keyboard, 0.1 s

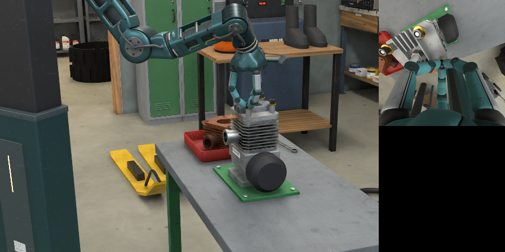R 150 409 1508, -1 100 0, -61 -1 -79, 6, tips 0 -11 150, 10 6 150, -10 6 151. Base. Camera 664, -1 30 95, 100 3 0

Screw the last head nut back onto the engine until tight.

> e9 z13
